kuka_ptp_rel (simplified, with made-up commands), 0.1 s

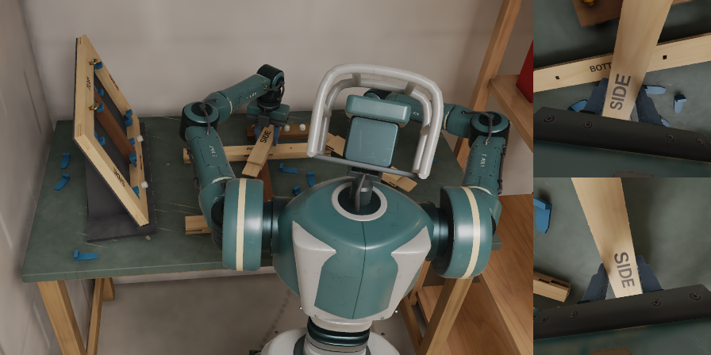R joints 96 25 -103 79 -82 81 5, 532 -115 73, 0 0 -100, 74 -67 0, 42. L joints 94 22 -101 59 -82 84 20, 597 166 78, 0 0 -100, -29 -96 0, 42. Torso joints 383. Base. Camera -747 188 1149, 74 -2 -67, 1 -100 4

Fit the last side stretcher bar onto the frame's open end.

R: GRIP(31.9)
L: GRIP(31.8)
SET_base({forward -1.4, left -3.5, turn_left 3.41})
